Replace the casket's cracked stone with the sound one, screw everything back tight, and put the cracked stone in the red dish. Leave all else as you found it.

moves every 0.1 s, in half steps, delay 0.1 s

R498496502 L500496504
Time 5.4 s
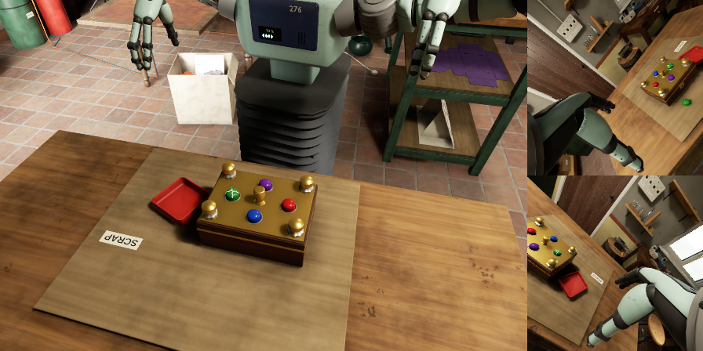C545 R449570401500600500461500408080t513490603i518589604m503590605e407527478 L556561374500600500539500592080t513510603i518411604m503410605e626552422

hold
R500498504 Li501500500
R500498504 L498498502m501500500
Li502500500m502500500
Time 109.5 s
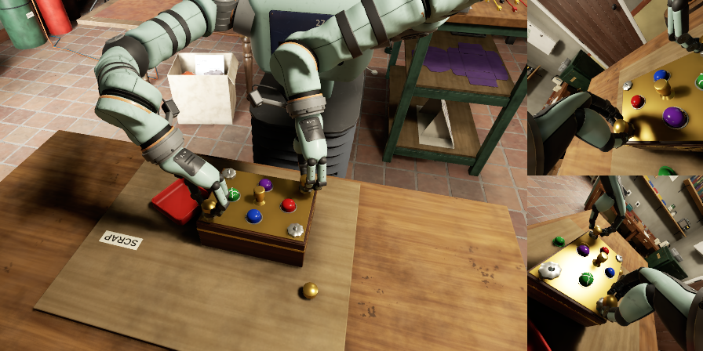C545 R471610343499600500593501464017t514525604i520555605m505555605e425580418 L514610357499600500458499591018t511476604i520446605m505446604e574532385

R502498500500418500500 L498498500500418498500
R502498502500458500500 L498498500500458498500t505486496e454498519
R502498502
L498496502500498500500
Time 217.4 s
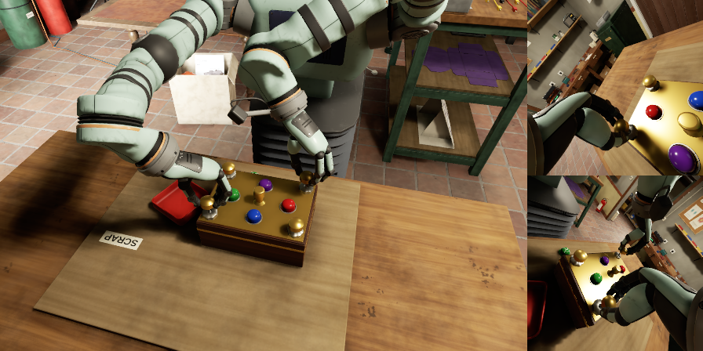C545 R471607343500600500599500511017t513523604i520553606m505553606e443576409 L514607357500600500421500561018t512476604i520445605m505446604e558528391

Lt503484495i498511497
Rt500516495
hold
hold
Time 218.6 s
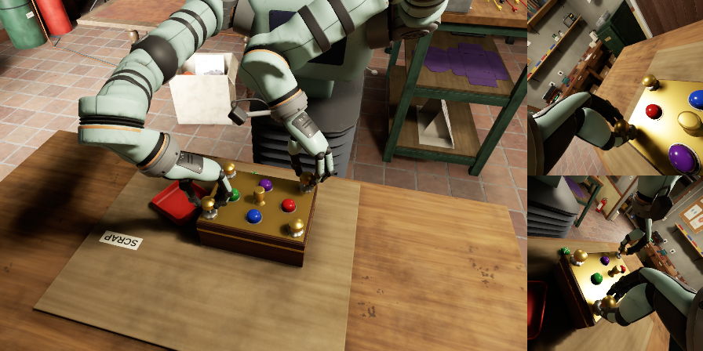C545 R471608343500600500599500511017t513523604i520553606m505553606e443576409 L514608357500600500421500561018t513476604i520445606m505446604e558528391

R502506504 L502506502
R500506504 L502506502e490504501
R502502504 Le490504501
L500500502
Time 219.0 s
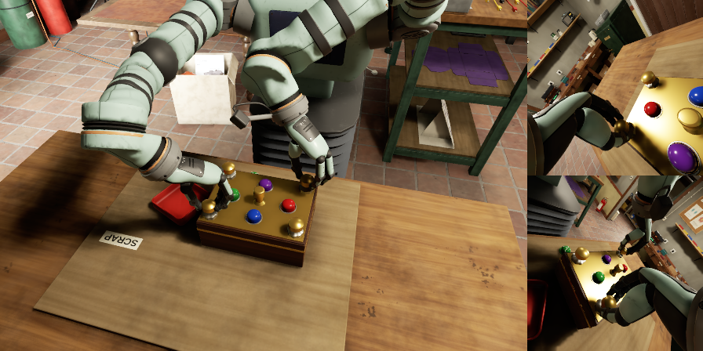C545 R471609343500600500599500511017t513523604i520553605m505553605e443577409 L514609357500600500421500561018t513476604i520446606m505446604e558528391

R502500504
Lm500504499
hold
R500498504 L502498502
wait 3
R502498504500504500500 L500498502500504500500
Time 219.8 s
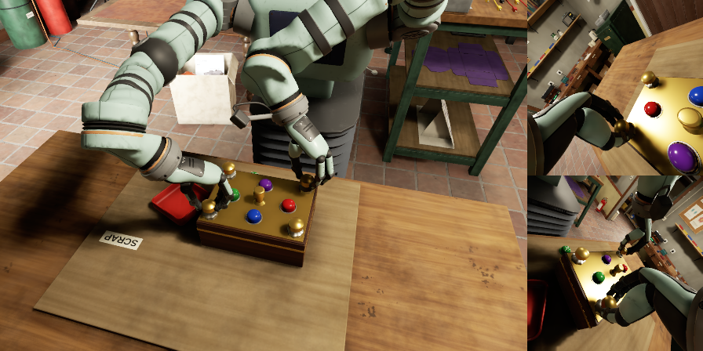C545 R471609343500600500599500511017t513522604i520553605m505552605e443578409 L514609357500600500421500561018t513476604i520446605m505446604e557528391

R502500504500508500500 L500498502500508500500
R502500504500518500500t500517495m500493498 L502498502500518500500
R502500504500532502500 L502498502500532500500
R502500502500562502500 L502500500500562500500
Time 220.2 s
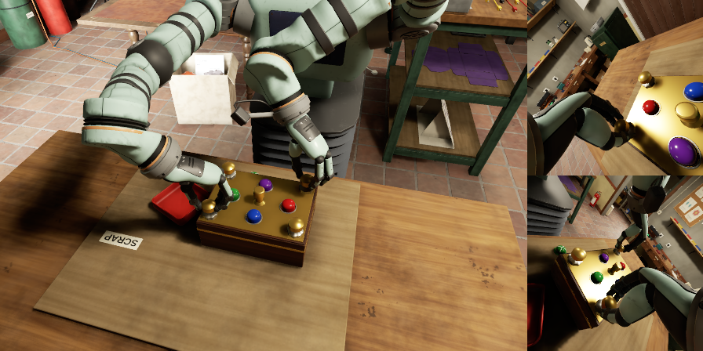C545 R472610343500600500600500500017t512522604i520552605m506552605e440579410 L514609357500600500428500569018t513476604i520446606m505446604e559528391

R500500502500590500500 L502500500500588502500
R500500502498602500500 L502498502500600502500
R500500502498604500500 L502498502500604500500
R500500502500602498500 L502500500500604500500
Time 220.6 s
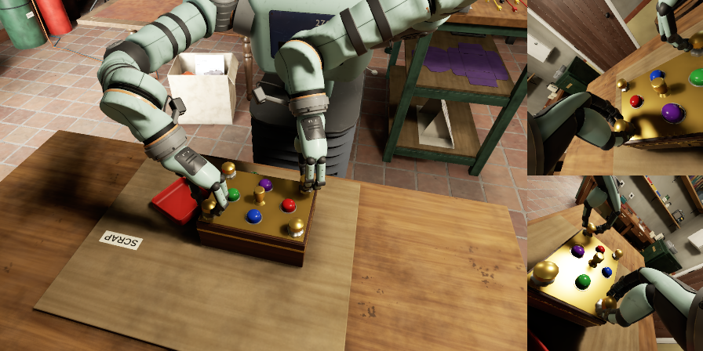C545 R472610343499600500579501439017t510523604i520552605m506553606e425583419 L514610357500600500485500599017t514476604i520446606m505446605e575531385

R500500502500602498500 L502500500500604500500
R498500502498604500500t504517495m499491496 L502498502500604500500
R498500504498604500500 L502500502500602502500t500484496i499511496
R498500504500604500500 L502500502500604502500
